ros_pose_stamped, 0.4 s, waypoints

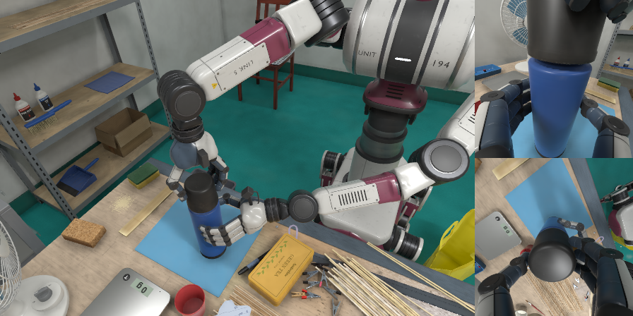R 663 -306 253, 1 0 -100, -90 43 -1, 67, tips 0 -45 144, 23 32 146, 0 39 146, -23 32 146. L 665 -300 135, 51 -84 -15, -85 -52 0, 68, tips 0 46 145, 23 -38 147, 0 -40 146, -23 -39 146. Camera 1009 40 749, -62 -43 -66, -51 86 -7
right_pose: {position: {x: 0.6631, y: -0.3065, z: 0.2530}, orientation: {x: -0.535, y: 0.845, z: -0.002, w: 0.002}}
right_gripper: {position: 0.0668}
right_thumb: {thumb_x: 0.0000, thumb_y: -0.0450, thumb_z: 0.1445}
right_index: {index_x: 0.0230, index_y: 0.0321, index_z: 0.1461}
right_middle: {middle_x: 0.0000, middle_y: 0.0395, middle_z: 0.1461}
right_ring: {ring_x: -0.0230, ring_y: 0.0325, ring_z: 0.1463}
left_pose: {position: {x: 0.6650, y: -0.3004, z: 0.1349}, orientation: {x: 0.662, y: -0.372, z: 0.567, w: 0.319}}
left_gripper: {position: 0.0676}
left_thumb: {thumb_x: 0.0000, thumb_y: 0.0456, thumb_z: 0.1447}
left_index: {index_x: 0.0230, index_y: -0.0385, index_z: 0.1467}
left_middle: {middle_x: 0.0000, middle_y: -0.0397, middle_z: 0.1464}
left_ring: {ring_x: -0.0230, ring_y: -0.0394, ring_z: 0.1462}

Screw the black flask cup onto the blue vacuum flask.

right_pose: {position: {x: 0.6636, y: -0.3045, z: 0.2488}, orientation: {x: -0.127, y: 0.992, z: -0.002, w: 0.002}}
right_gripper: {position: 0.0519}
right_thumb: {thumb_x: 0.0000, thumb_y: -0.0190, thumb_z: 0.1399}
right_index: {index_x: 0.0230, index_y: 0.0188, index_z: 0.1435}
right_middle: {middle_x: 0.0000, middle_y: 0.0260, middle_z: 0.1444}
right_ring: {ring_x: -0.0230, ring_y: 0.0180, ring_z: 0.1435}
left_pose: {position: {x: 0.6653, y: -0.3004, z: 0.1349}, orientation: {x: 0.663, y: -0.371, z: 0.567, w: 0.320}}
left_gripper: {position: 0.0531}
left_thumb: {thumb_x: 0.0000, thumb_y: 0.0202, thumb_z: 0.1408}
left_index: {index_x: 0.0230, index_y: -0.0240, index_z: 0.1446}
left_middle: {middle_x: 0.0000, middle_y: -0.0252, middle_z: 0.1445}
left_ring: {ring_x: -0.0230, ring_y: -0.0249, ring_z: 0.1443}
